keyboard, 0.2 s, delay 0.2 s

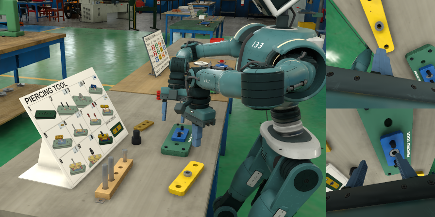R 52 491 1246, -7 96 -27, 96 -1 -29, 64. L 116 460 970, 1 100 0, -52 1 85, 0. Base. Camera 574, 1 34 94, 100 -3 0

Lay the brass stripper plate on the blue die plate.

R> a32 f10 w29 i4 e4 l1 z3
